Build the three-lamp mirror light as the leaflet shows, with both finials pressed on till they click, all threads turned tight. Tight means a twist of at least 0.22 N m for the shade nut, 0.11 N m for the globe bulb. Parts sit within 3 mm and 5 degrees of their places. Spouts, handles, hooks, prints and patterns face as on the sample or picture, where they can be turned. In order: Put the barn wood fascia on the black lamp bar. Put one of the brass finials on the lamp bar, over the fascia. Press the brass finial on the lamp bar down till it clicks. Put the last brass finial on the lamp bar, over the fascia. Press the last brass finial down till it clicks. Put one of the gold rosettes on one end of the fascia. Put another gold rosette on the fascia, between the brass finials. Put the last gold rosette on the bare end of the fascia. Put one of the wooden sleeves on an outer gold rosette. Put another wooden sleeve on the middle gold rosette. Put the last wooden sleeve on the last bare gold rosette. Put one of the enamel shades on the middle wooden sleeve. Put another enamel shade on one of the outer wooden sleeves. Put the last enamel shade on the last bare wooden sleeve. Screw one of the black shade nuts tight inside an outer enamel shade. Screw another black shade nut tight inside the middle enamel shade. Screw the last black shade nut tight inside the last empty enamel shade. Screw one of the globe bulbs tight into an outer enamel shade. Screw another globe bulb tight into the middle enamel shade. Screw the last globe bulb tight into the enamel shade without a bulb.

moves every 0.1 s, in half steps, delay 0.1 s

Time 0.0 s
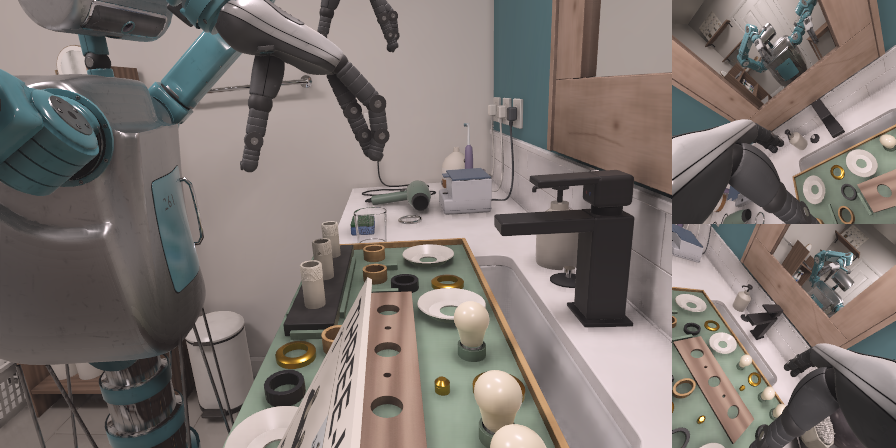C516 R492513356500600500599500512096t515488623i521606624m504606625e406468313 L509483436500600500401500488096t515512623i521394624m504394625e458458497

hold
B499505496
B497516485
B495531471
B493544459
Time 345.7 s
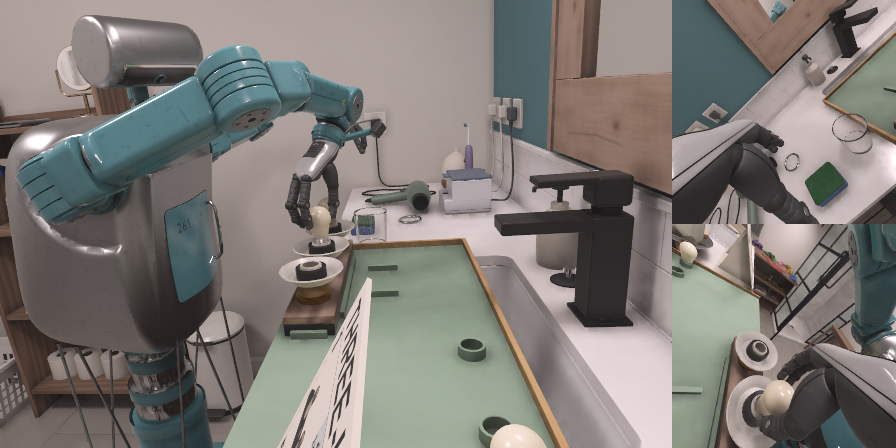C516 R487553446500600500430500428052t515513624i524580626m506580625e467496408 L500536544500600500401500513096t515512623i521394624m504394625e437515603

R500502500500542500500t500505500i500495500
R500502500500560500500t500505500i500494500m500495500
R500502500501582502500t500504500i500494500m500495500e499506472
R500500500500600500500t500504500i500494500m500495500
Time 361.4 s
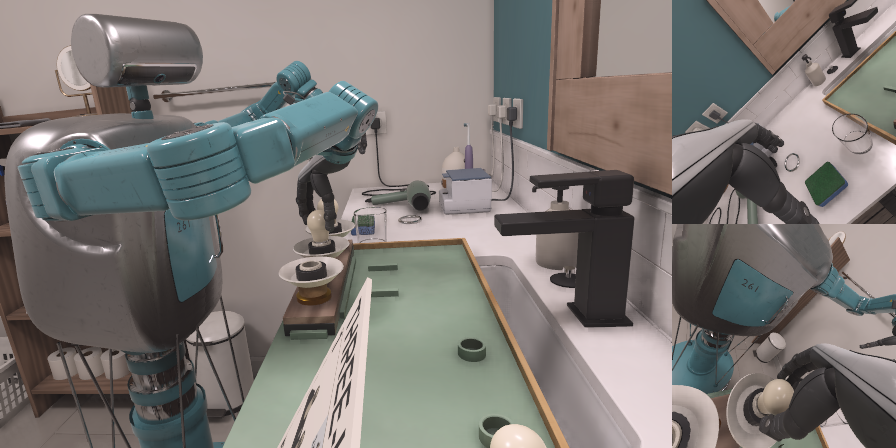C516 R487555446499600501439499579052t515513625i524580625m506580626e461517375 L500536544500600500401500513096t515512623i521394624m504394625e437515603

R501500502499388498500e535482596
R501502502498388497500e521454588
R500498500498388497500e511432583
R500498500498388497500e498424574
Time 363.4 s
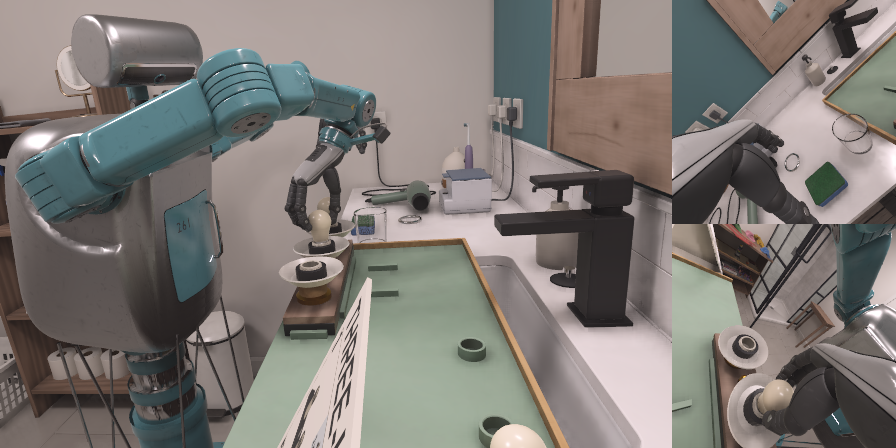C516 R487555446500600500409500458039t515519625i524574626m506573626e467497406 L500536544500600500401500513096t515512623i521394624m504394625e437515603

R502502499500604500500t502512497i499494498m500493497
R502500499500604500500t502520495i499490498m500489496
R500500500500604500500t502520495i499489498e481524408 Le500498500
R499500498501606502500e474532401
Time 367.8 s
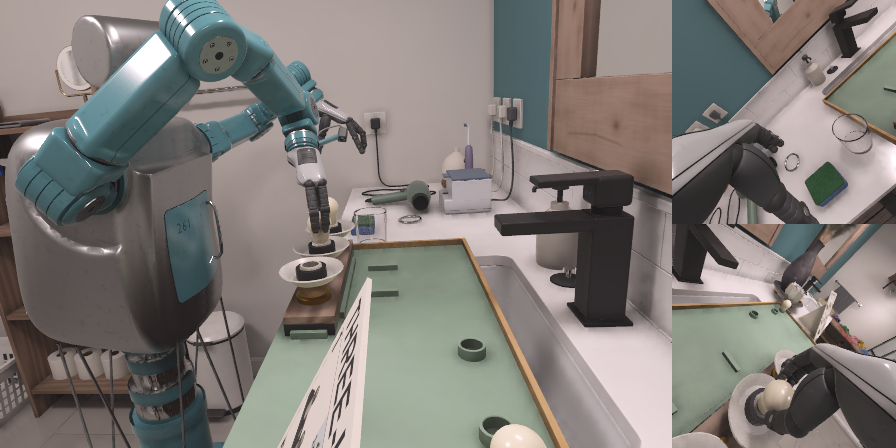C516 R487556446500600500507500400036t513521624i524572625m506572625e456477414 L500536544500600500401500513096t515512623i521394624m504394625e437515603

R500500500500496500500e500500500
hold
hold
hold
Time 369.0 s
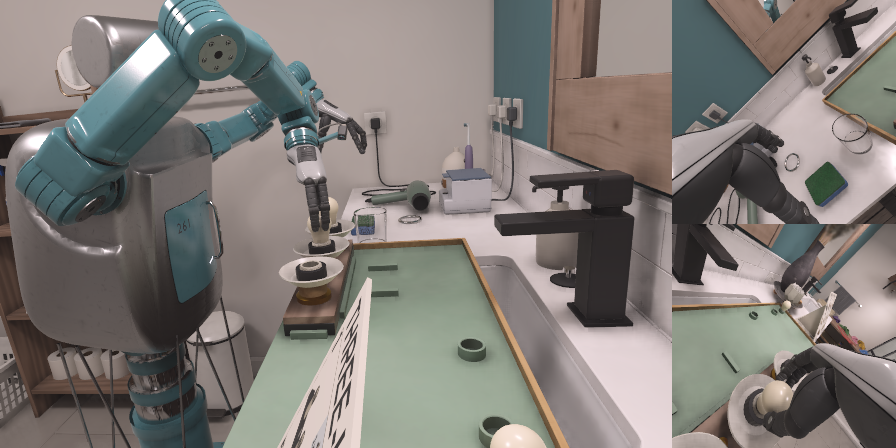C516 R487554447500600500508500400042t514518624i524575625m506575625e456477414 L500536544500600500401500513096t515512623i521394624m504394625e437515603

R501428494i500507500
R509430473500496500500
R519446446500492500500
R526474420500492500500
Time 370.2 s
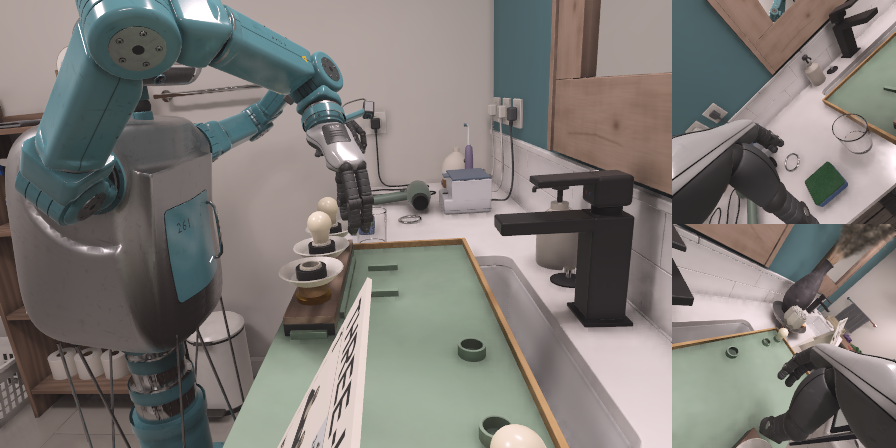C516 R502544402500600500522500402056t514512624i524582625m506582625e446476380 L500536544500600500401500513096t515512623i521394624m504394625e437515603

R534518399499494498500
R534518399499494498500e483544442
R533518402499492498500e484550444
R533518402500492500500e486556447
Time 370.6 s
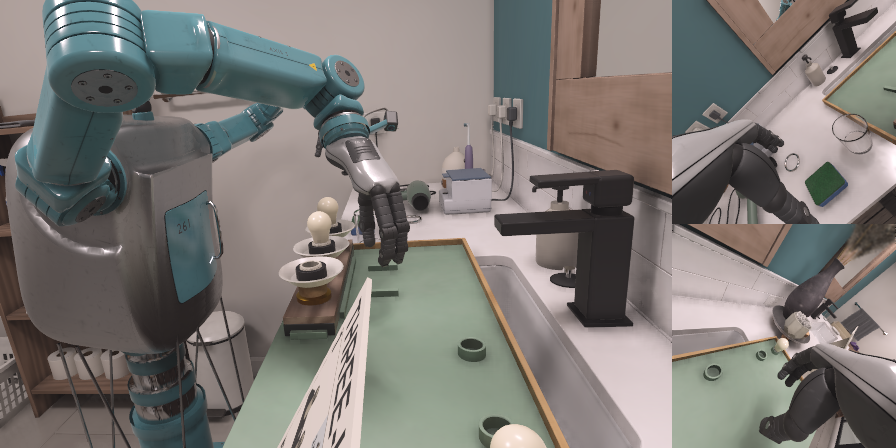C516 R509548380500600500527500404056t514512624i524582625m506582625e442485367 L500536544500600500401500513096t515512623i521394624m504394625e437515603

R534518399500492500500
R534520399499492498500e489544467
R533518402499492498500e493542474
R533518402499492498500
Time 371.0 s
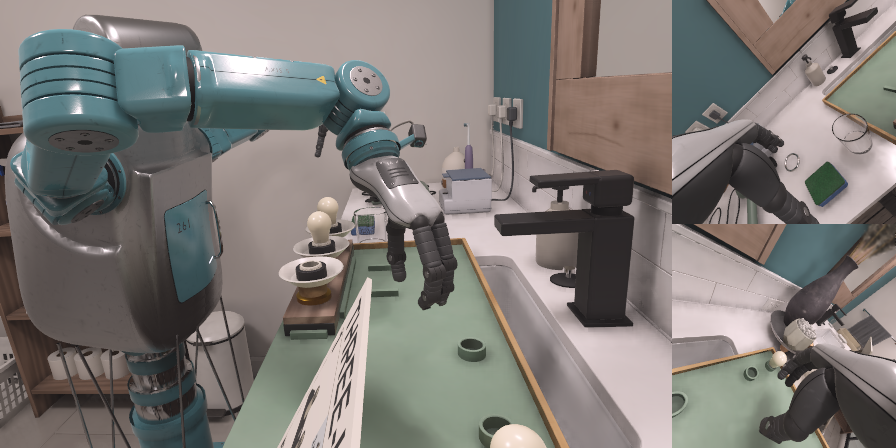C516 R517552359499600500533501406056t515512624i524582625m506582625e440495358 L500536544500600500401500513096t515512623i521394624m504394625e437515603

R532518400499492498500
R533520402499492498500
R535522404499494498500
R533528412499494498500
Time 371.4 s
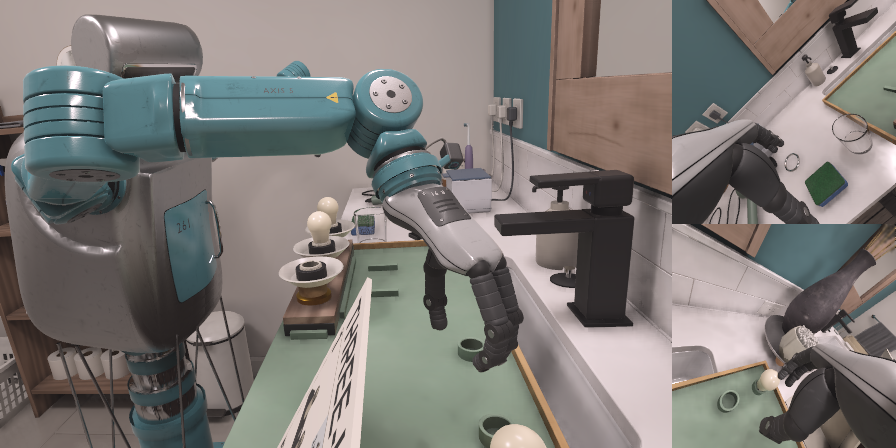C516 R523556337499600500538501408056t515512624i524582625m506582625e440503355 L500536544500600500401500513096t515512623i521394624m504394625e437515603

R528532427499492498500
R519532455499492498500
R510528482
R505516497
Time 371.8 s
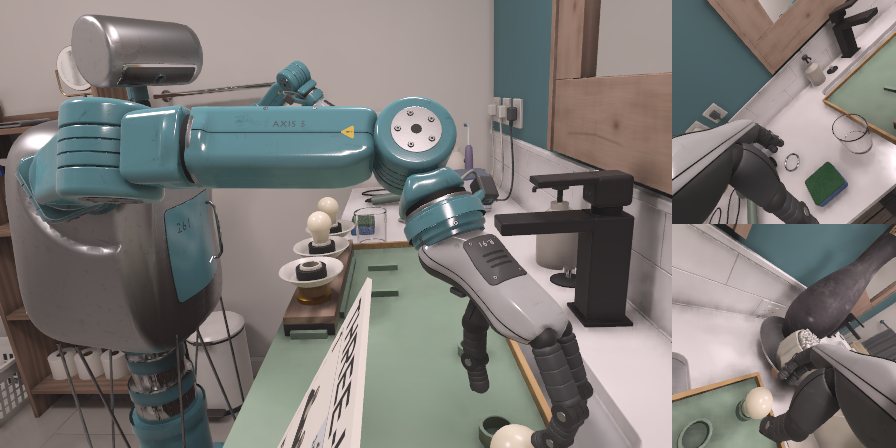C516 R528563324499600500543501410056t515512624i524582625m506582625e445509357 L500536544500600500401500513096t515512623i521394624m504394625e437515603

hold
hold
hold
hold
R501510502500498500500e498496501
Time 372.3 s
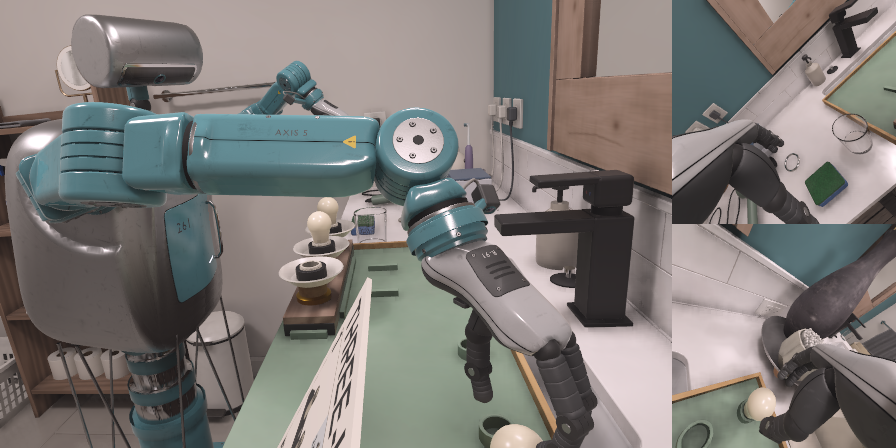C516 R528564324500600500543500410056t515512624i524582625m506582625e445510357 L500536544500600500401500513096t515512623i521394624m504394625e437515603

R505522504
R505534504
R504542502
R501536502
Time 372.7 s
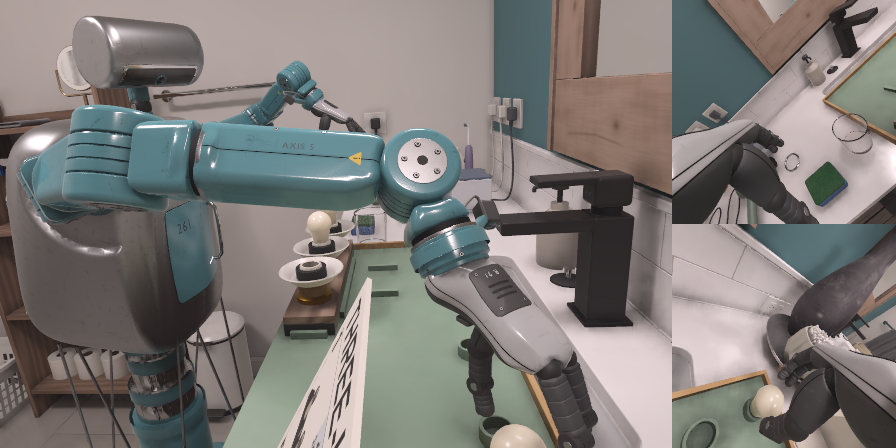C516 R529569324500600500543500410056t515512624i524582625m506582625e446511357 L500536544500600500401500513096t515512623i521394624m504394625e437515603

R501524502
R500512500
hold
hold
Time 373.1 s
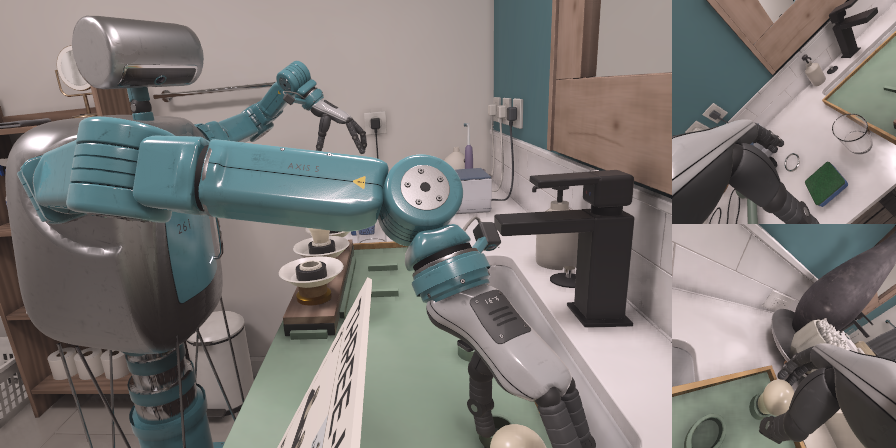C516 R529574324500600500543500410056t515512624i524582625m506582625e446514357 L500536544500600500401500513096t515512623i521394624m504394625e437515603

hold
Rt501507500i499495500m500495500
hold
Ri500495500m500495500
Rt500504500i500495500m500495500
Rt500503500m500495500
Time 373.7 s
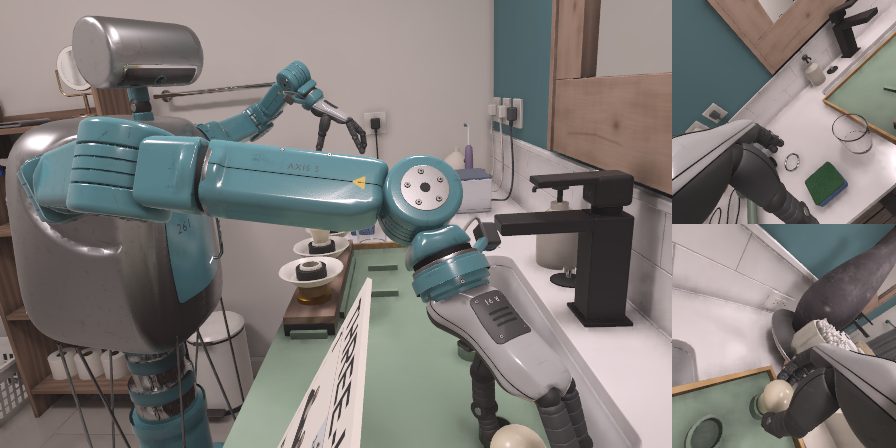C516 R529574324500600500543500410045t515518624i524577625m506577625e446514357 L500536544500600500401500513096t515512623i521394624m504394625e437515603

Rt500503500i500496500m500495500
Rt500499500i500501500m500499500
Rt500506499i500498500m500498499
Rt501513498i499495499m500495498
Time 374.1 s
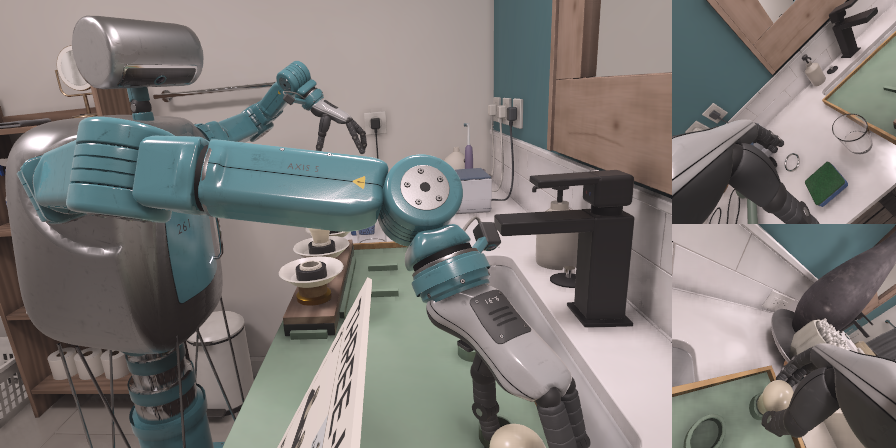C516 R529574324500600500543500410041t515518624i524574625m506573626e446514357 L500536544500600500401500513096t515512623i521394624m504394625e437515603

Rt501517497i499492499m500492498
R500492500m500492498
R500482500t501516497i499491499m500491498
R500460500
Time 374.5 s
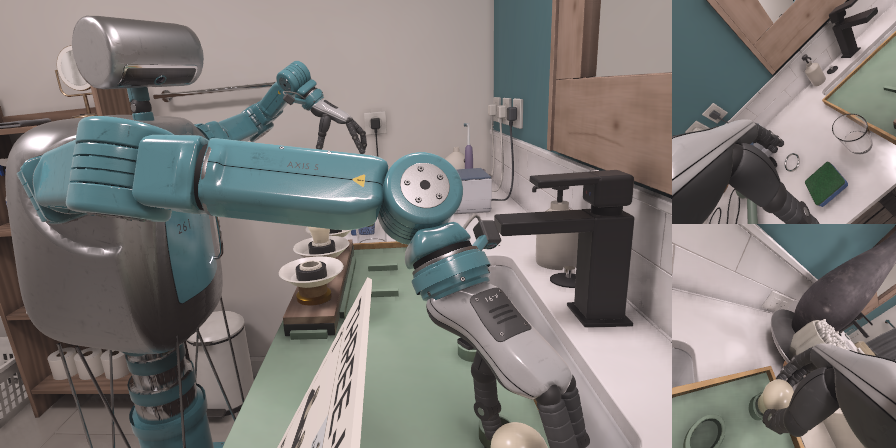C516 R529573324500600500543500410037t516521624i524573625m506573625e446514357 L500536544500600500401500513096t515512623i521394624m504394625e437515603

R500436500t501517496
R500418500
R500416500e499462510
R496426509500492500500
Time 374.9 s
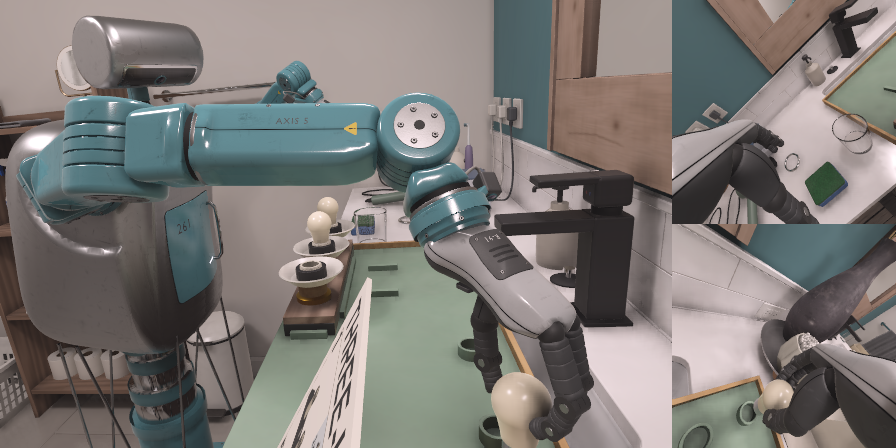C516 R529559324500600500543500410037t516521624i524573626m506572625e446509357 L500536544500600500401500513096t515512623i521394624m504394625e437515603

R489442521500480500500
R477462542500472500500
R465474569500470500500
R456482586500472500500
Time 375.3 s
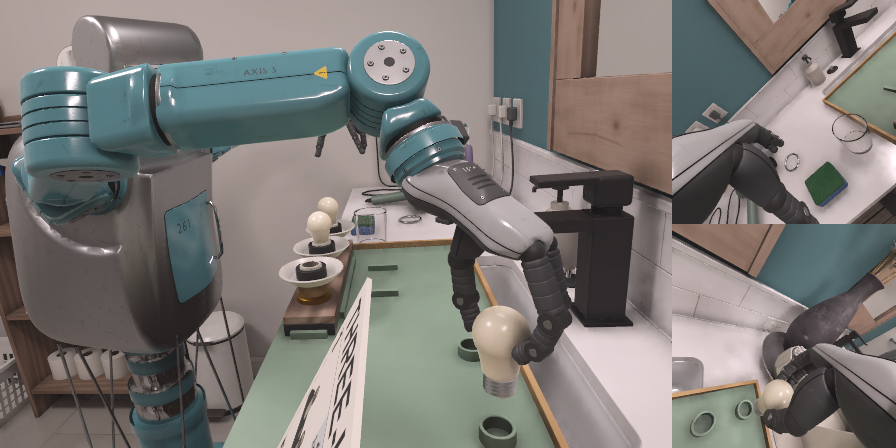C516 R526548331500600500557500418037t516521624i524573626m506572625e440503355 L500536544500600500401500513096t515512623i521394624m504394625e437515603

R454488594501472502500e445488473
R454494597501472502500e454490479
R451496596503470501500e458494481
R451498596503468501500
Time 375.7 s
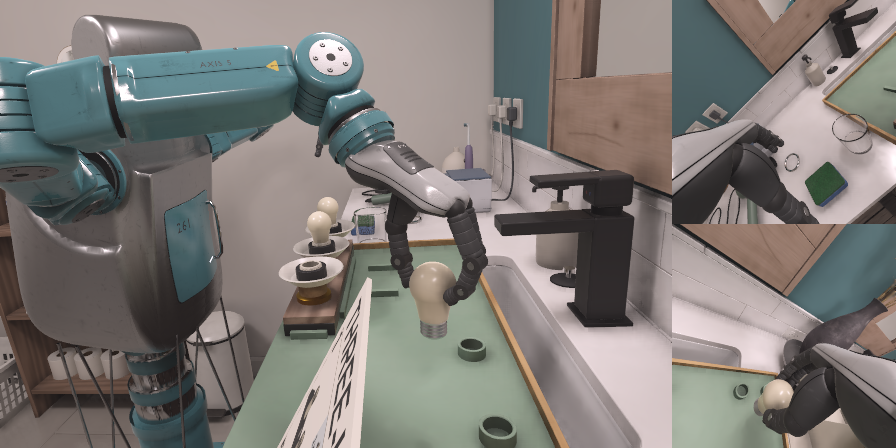C516 R516545351501600499573499431037t516521624i524573626m506572625e428500348 L500536544500600500401500513096t515512623i521394624m504394625e437515603

R453496595501468502500
R454496597501468502500
R454496597501468502500
R451496596501468502500
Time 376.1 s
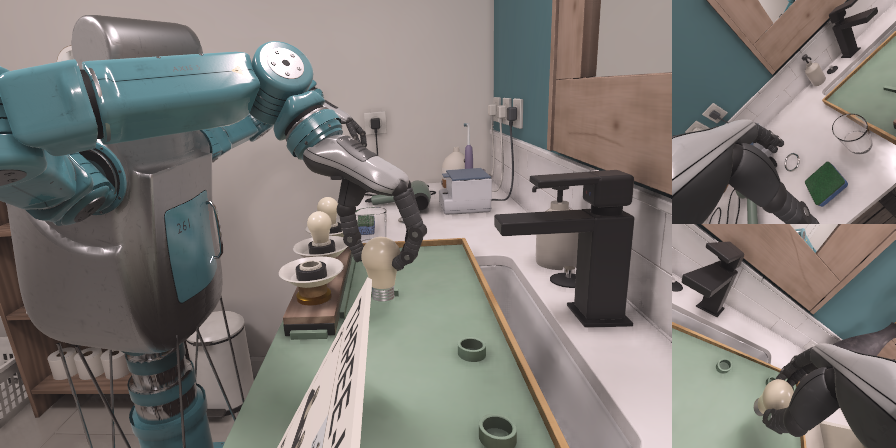C516 R506544371501600499587499450037t516521624i524573626m506572625e422500345 L500536544500600500401500513096t515512623i521394624m504394625e437515603

R452496598503468501500e491488501
R454496597503468501500
R454494597501468502500
R453494595501470502500
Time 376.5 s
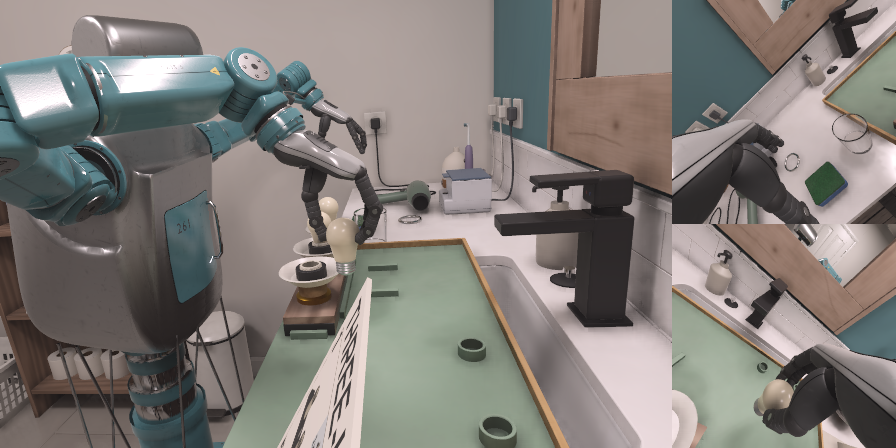C516 R496543391501600500596499472037t516521624i524573626m506572625e420499345 L500536544500600500401500513096t515512623i521394624m504394625e437515603

R453496595501474502500
R455504591501474502500e522474520
R460512583501470502500e522478520
R469518564503470501500t500516496
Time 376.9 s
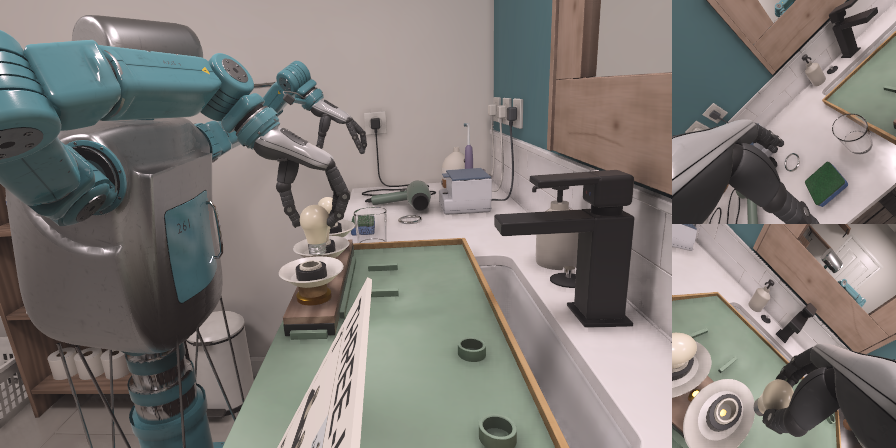C516 R486543411500600499600500492037t516521624i524573626m506572625e424494349 L500536544500600500401500513096t515512623i521394624m504394625e437515603

R482524535503476501500
R494520513500484500500
R499510503500492500500
hold
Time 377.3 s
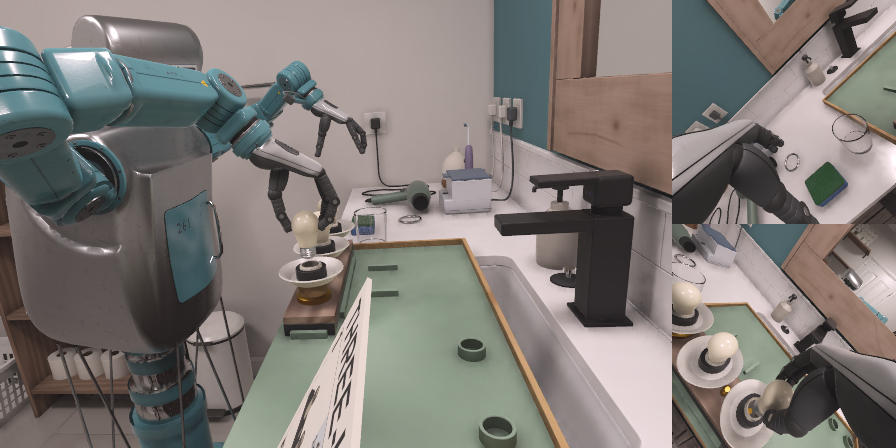C516 R483547418500600500600500508037t515521624i524573626m506572625e426494350 L500536544500600500401500513096t515512623i521394624m504394625e437515603

hold
hold
R502504499503500501500
R503510498504500500500
R502512496
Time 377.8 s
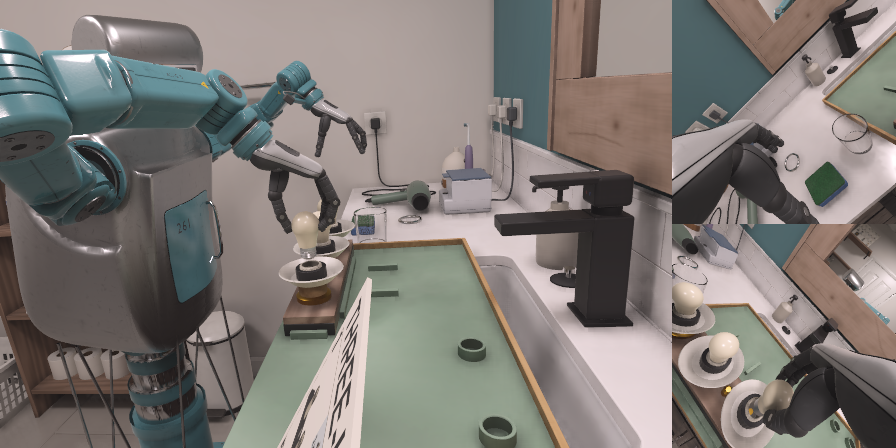C516 R483548418500600501600500508037t515521624i524573626m506572625e426495349 L500536544500600500401500513096t515512623i521394624m504394625e437515603

R501514497502500499500
R500514500
R500514500
R500512500
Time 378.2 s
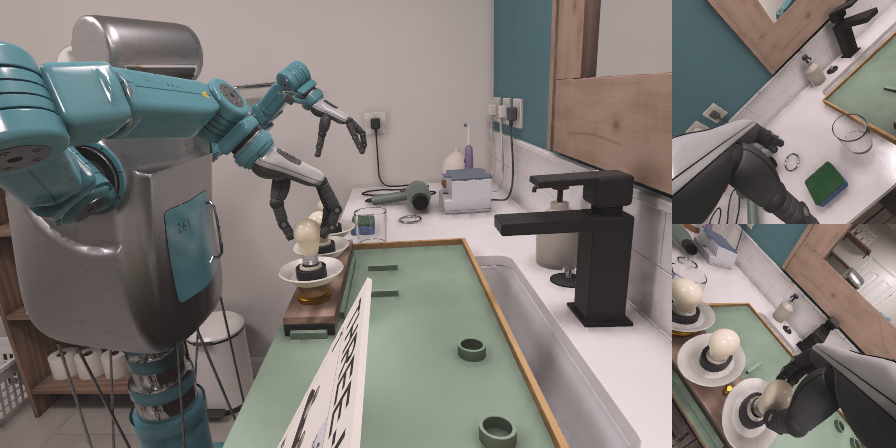C516 R483551418500600503600499508037t515521624i524573626m506572625e426497348 L500536544500600500401500513096t515512623i521394624m504394625e437515603

R500512500
hold
hold
hold
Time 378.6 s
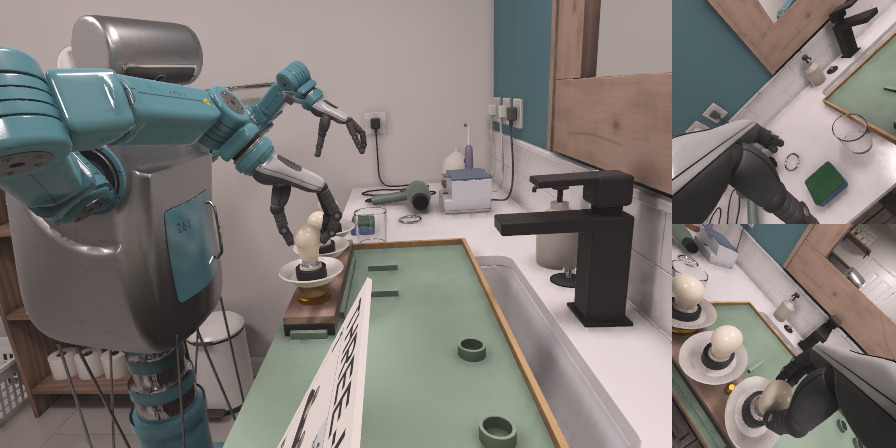C516 R483553418501600503600499508037t515520624i524572626m506572625e426498348 L500536544500600500401500513096t515512623i521394624m504394625e437515603

R502502499500528500500
R502502499501558502500e540462539
R500502500501582502500
R500502500500596500500
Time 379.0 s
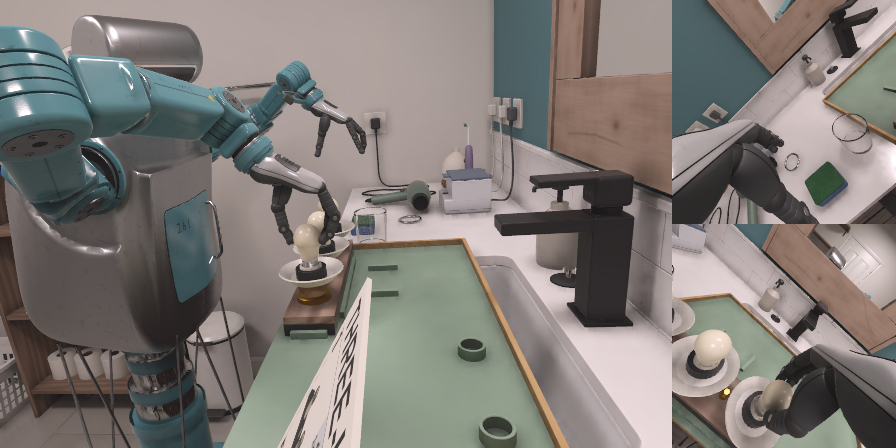C516 R483553418501600503598500481037t515520624i524572626m507572625e430495352 L500536544500600500401500513096t515512623i521394624m504394625e437515603

R500502500498602501500e574452590
R500502500498604501500
R502502499498604501500e558476586
R500504500500602500500e538468585
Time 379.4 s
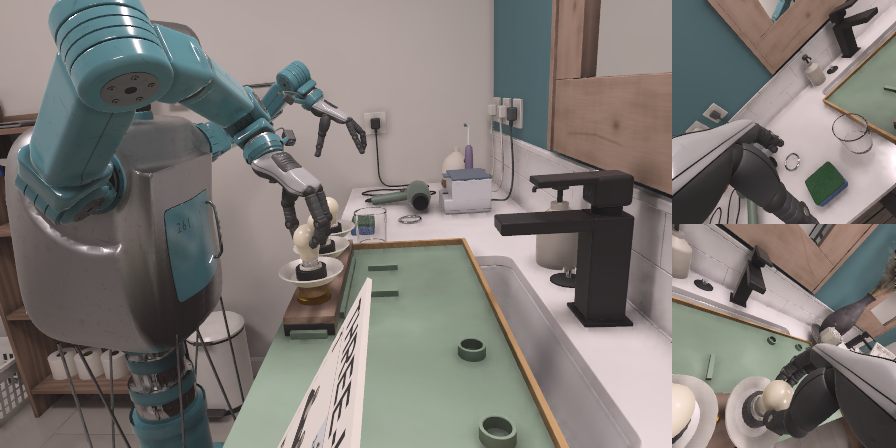C516 R483553418502600501559500419037t515520624i524572626m507572625e445485369 L500536544500600500401500513096t515512623i521394624m504394625e437515603

R500504500500602500500e520456586
R500502500500602500500t502518497i500493498e517466577
R502502499500600500500e512476565
R500504500501594502500e497460579
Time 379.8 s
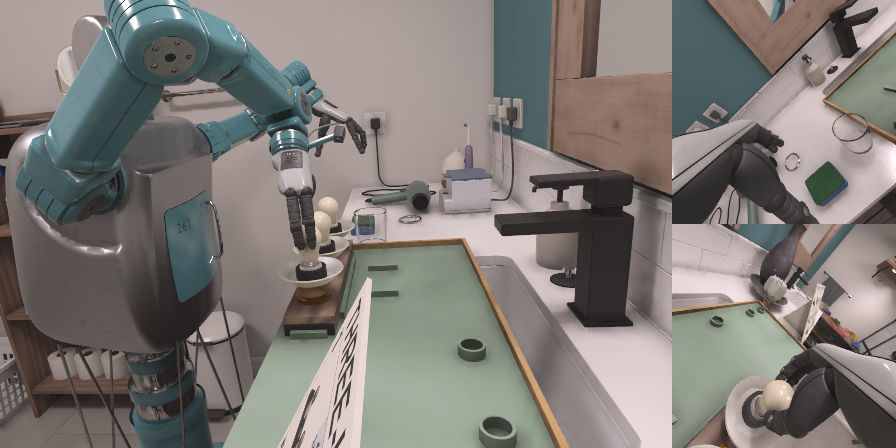C516 R483553418502600499488499401037t514520624i524572625m507572625e451478386 L500536544500600500401500513096t515512623i521394624m504394625e437515603

R500502500500582500500e483448595
R503502501499568498500e481456591
R502502499501542497500e489478558
R502502499502516499500
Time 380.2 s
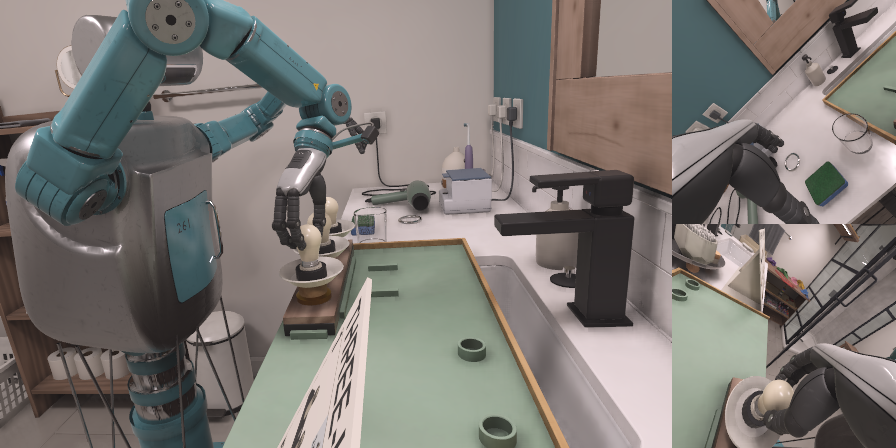C516 R483553418502600498437499422037t514520624i525572625m507572625e449469404 L500536544500600500401500513096t515512623i521394624m504394625e437515603

Rt503517497m499492498
R502502499
R500500500500500500500
hold
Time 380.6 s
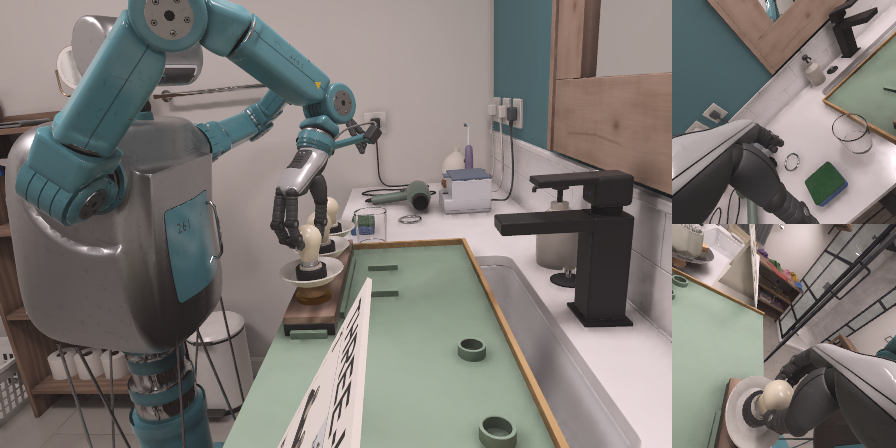C516 R483553418502600498434500425037t515520624i525572625m506572625e448468406 L500536544500600500401500513096t515512623i521394624m504394625e437515603

hold
hold
Rt503516497
R502502499501494502500t501508499i499496499m500496499
R503502498504488502500t499500500i500501500m500501500e505506485
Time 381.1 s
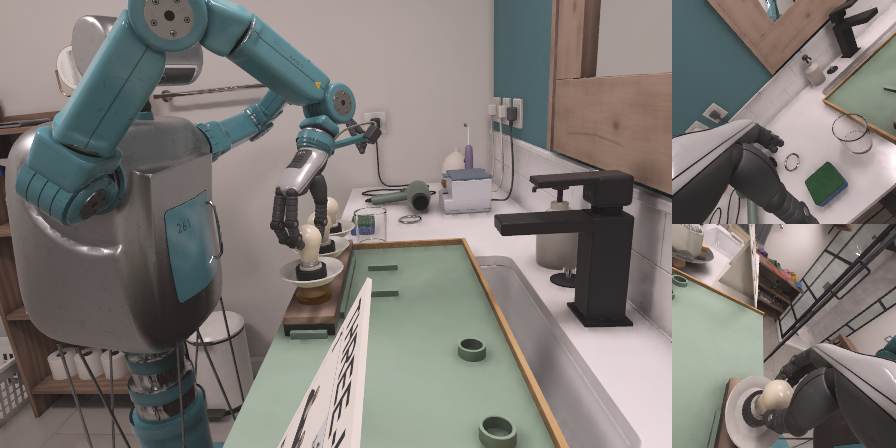C516 R483553418501600498434500424037t515520624i524572625m506572625e448468406 L500536544500600500401500513096t515512623i521394624m504394625e437515603

R502502499504480502500t500499500e504508476
R502502499501470502500t500498500i500501500m500502500e504510469
R500502500498450501500t500498500i500502500m500502500e504514457
R500500500500432500500t500497500i500503500m500503500e498510454
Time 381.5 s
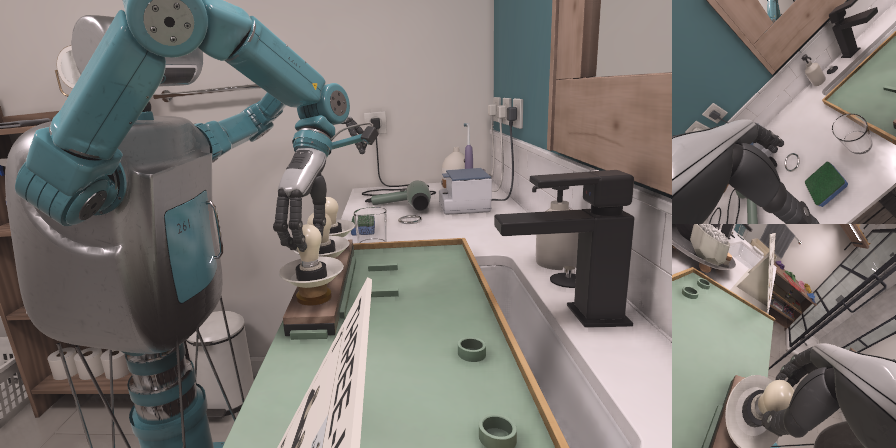C516 R483553418500600500450500414041t515518625i524574625m506574626e449470402 L500536544500600500401500513096t515512623i521394624m504394625e437515603

R500500500502414499500t500495500i500505500m500506500
R500500500500400500500e477498448
R500500500500394500500e479512428
R500500500500394500500t500499500e479526409
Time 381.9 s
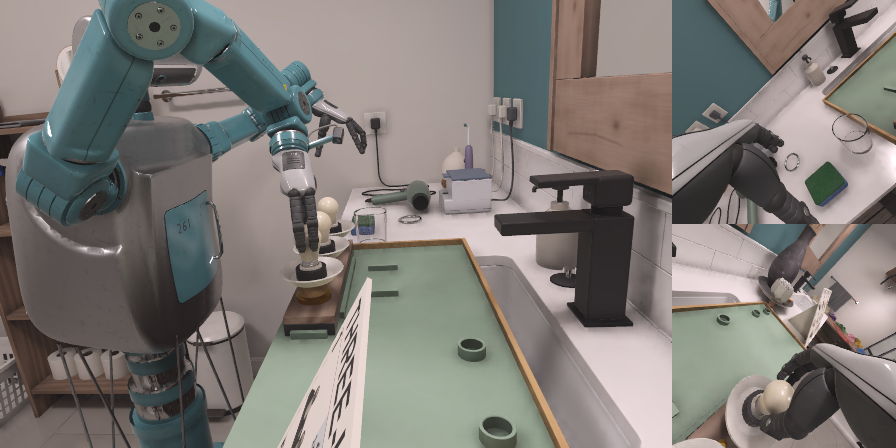C516 R483553418500600500514500401051t515514625i524579625m506580626e446471392 L500536544500600500401500513096t515512623i521394624m504394625e437515603

R502500499502394499500
R500500500502394499500
R500500500500392500500i499501500e448548396
R500500500500392500500
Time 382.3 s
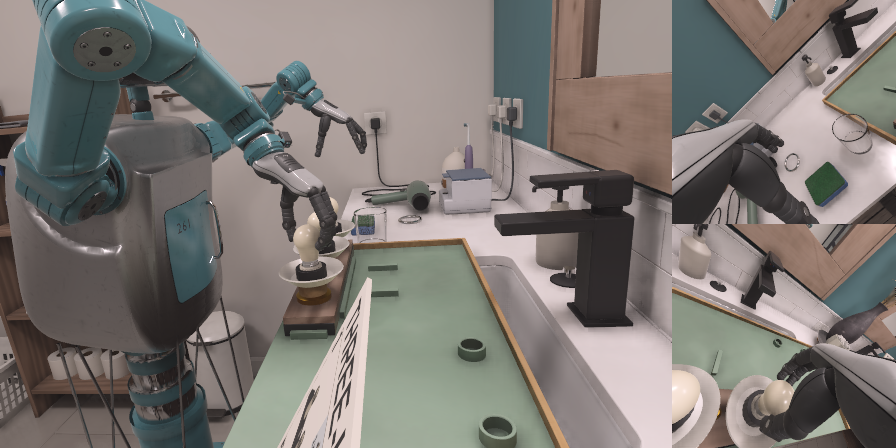C516 R483553418500600501580501440052t515513625i524579625m506581626e440476372 L500536544500600500401500513096t515512623i521394624m504394625e437515603

R501500497500394500500
R499500498499394498500
R499500498499400498500
R502500499500406500500
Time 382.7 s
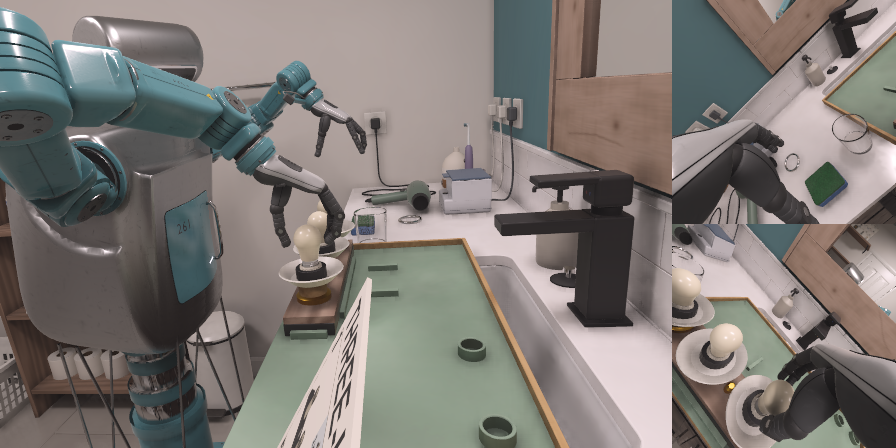C516 R483553418500600500599500514053t515513625i523580625m506581626e426491352 L500536544500600500401500513096t515512623i521394624m504394625e437515603

R502500499500410500500
R502500499502412499500
R502500499500414500500e514552489
R502502499499408498500e534556498
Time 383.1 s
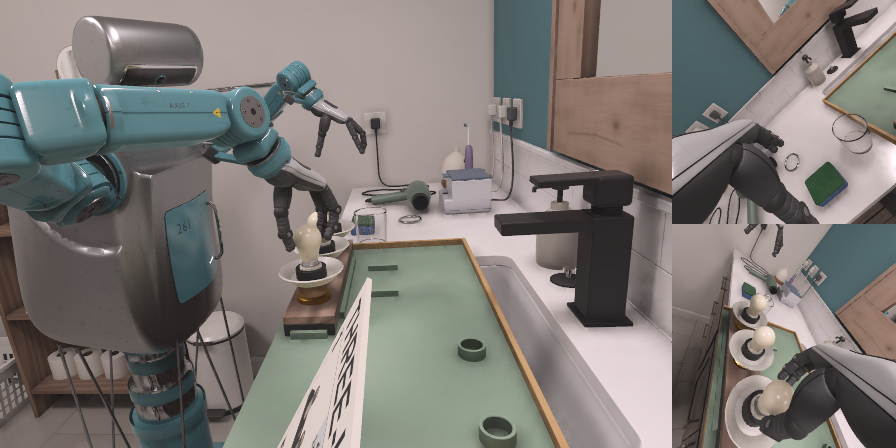C516 R483553418500600500570500571053t515513625i523580625m506581626e420501345 L500536544500600500401500513096t515512623i521394624m504394625e437515603

R500502500500402500500
R500500500500398500500
R499500503500394500500
R498502501500392500500e578504546
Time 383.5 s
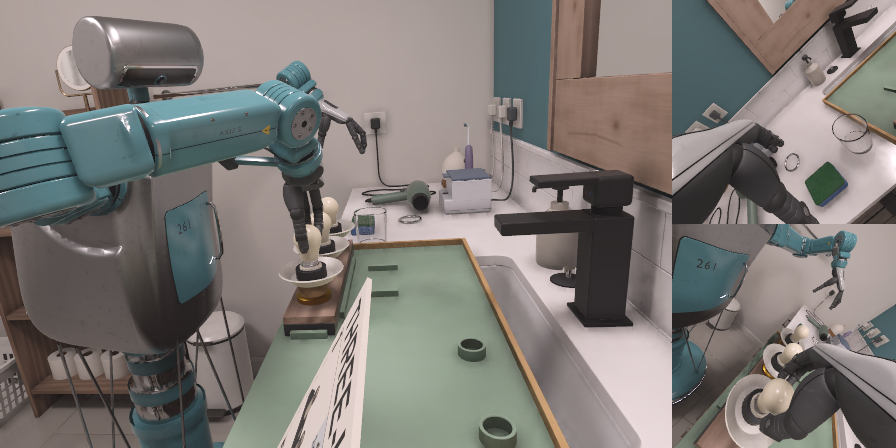C516 R483553418500600500506500600053t515513625i523580625m506581626e430509346 L500536544500600500401500513096t515512623i521394624m504394625e437515603

R500500500500392500500
R501500502499392498500e574500560
R501502502499392498500e571496566
R500500500499392498500e564488569
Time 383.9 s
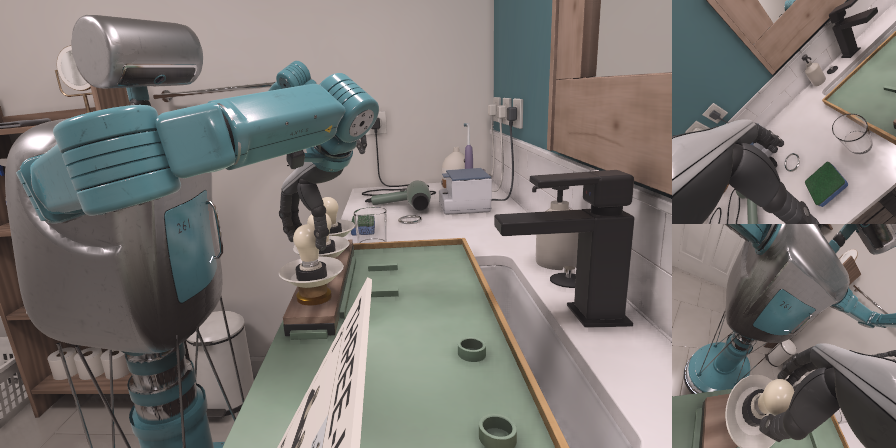C516 R483553418500600501433500574053t515513625i523580625m506581626e446511357 L500536544500600500401500513096t515512623i521394624m504394625e437515603

R500500500499392498500
R500500500499392498500e543474565
R500500500497392499500e529442567
R500498500498392497500e514424562 Le500502500
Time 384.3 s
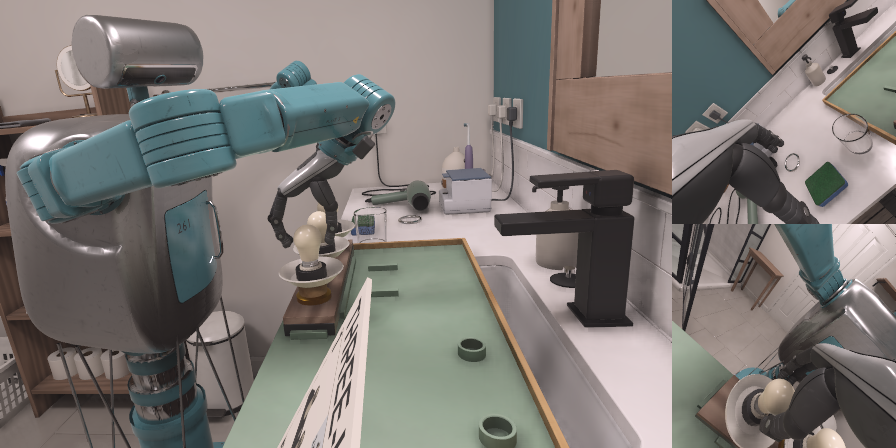C516 R483553418500600501400500504053t515513625i523580625m506581626e457508371 L500536544500600500401500513096t515512623i521394624m504394625e437515603

R500500500499394498500e503432550
R502500499500408500500e499452536
R500500500500428500500e498468523
R500500500500458500500
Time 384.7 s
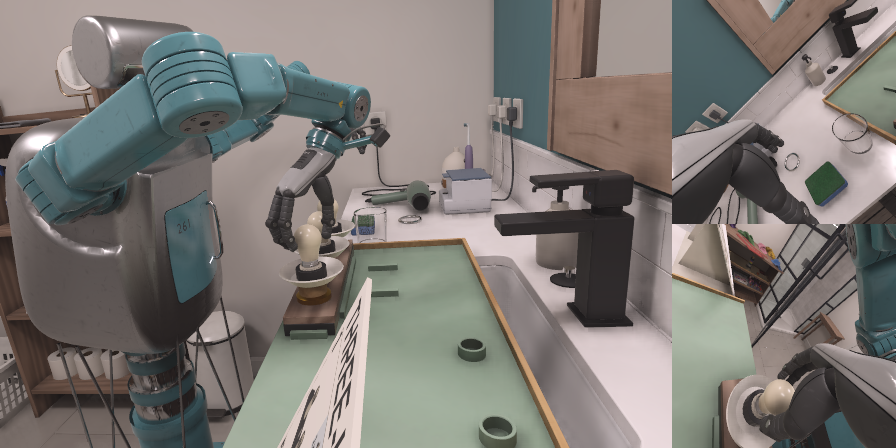C516 R483553418500600500422500438053t515513625i523580625m506581626e459495382 L500536544500600500401500513096t515512623i521394624m504394625e437515603

R500500500500484500500
hold
hold
R500500500500510500500t500502500i500498501m501497500
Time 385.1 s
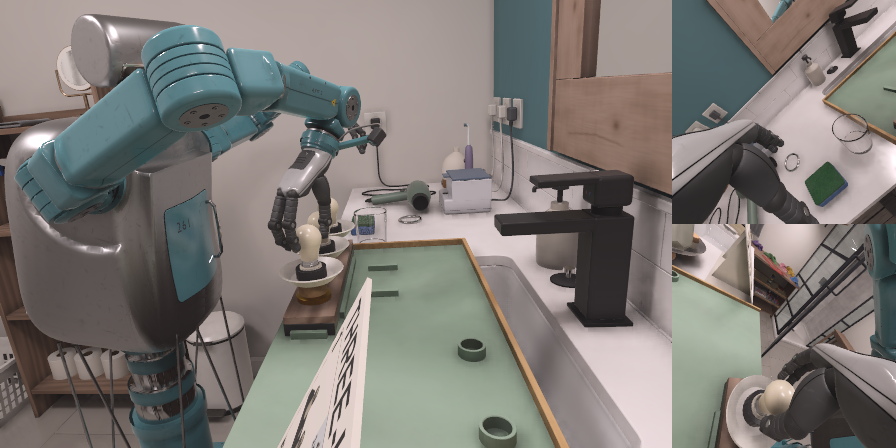C516 R483553418500600500430500428053t515513625i523580625m506581626e459493383 L500536544500600500401500513096t515512623i521394624m504394625e437515603

R498500501500522500500t500505500i500495501m501495500
R500500500500540500500t500505500i500495500m500495500e496496498
R500500500500560500500t500505500i500494500m500494500
R500500500500584500500t500504500i500494500m500494500
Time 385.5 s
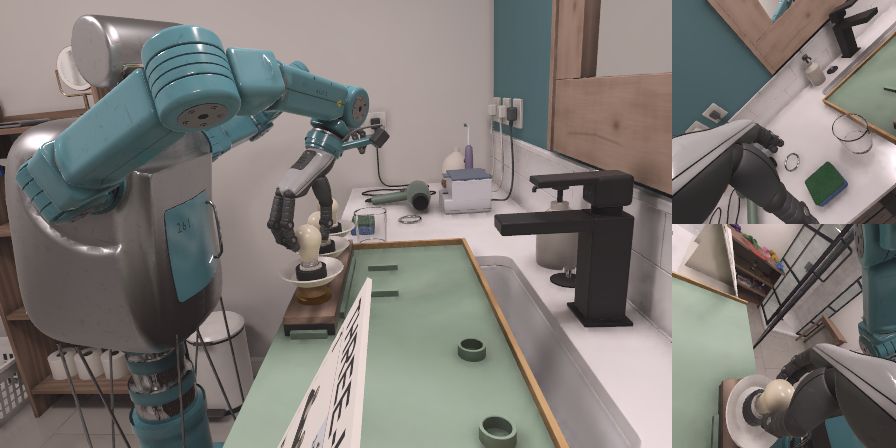C516 R483553418500600500417500445044t515517625i523575626m506576626e459493383 L500536544500600500401500513096t515512623i521394624m504394625e437515603

R499500498500600500500t500504500i500499500m500494500e487508468
R502500499500608500500t500500499i500498499m500499499
R502500499500610500500t501507499i500495499m500497499e470504448
R502502499500610500500t502513497i499492498m500493497e459520429
